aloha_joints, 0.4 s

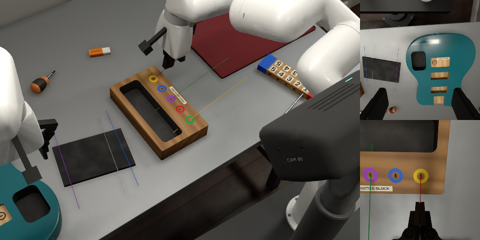R joints 47 14 -38 107 18 62 -93, 569 -195 92, -1 13 -99, 100 8 0, 0. L joints 58 -45 -28 119 -20 101 -147, 338 299 288, 0 0 -100, 0 100 0, 89. Camera -248 387 1164, 47 -37 -80, -54 -84 7
[1.005, -0.783, -0.497, 2.084, -0.350, 1.765, -2.573, 1.00, 0.819, 0.245, -0.664, 1.873, 0.314, 1.083, -1.628, 0.00]

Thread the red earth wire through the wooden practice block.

[1.005, -0.783, -0.497, 2.084, -0.350, 1.765, -2.573, 1.00, 0.821, 0.255, -0.655, 1.879, 0.323, 1.067, -1.625, 0.00]
